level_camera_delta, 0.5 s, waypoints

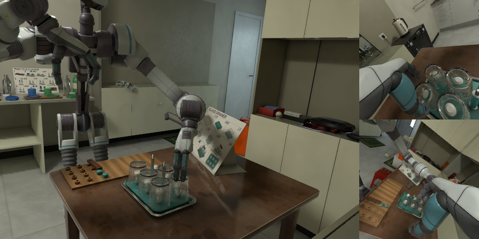R -350 105 890, 3 100 0, 84 -3 53, 83, tips 21 6 153, 33 109 155, 9 109 155. L 32 440 929, -2 100 1, 3 -1 100, 81, tips 21 -6 154, 34 -107 155, 9 -107 155. Base. Camera 572, 2 24 97, 100 -7 0

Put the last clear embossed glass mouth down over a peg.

R500500500500500500501t500500500i500500500m500500500 L504464591500497500522t500510500i499488500m500488500 B500500500
